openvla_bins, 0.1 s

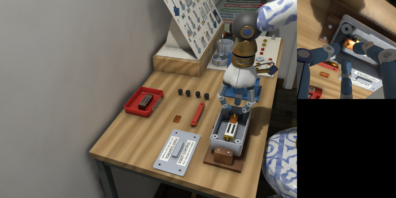R 262 20 846, 8 79 61, -44 57 -69, 24, tips 0 -20 147, 17 10 147, -18 10 147. Base. Camera 638, -10 -80 -59

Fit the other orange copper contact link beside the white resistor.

126 126 127 129 137 134 44 128 128 128 128 128 128 128 128 128 128 128 128
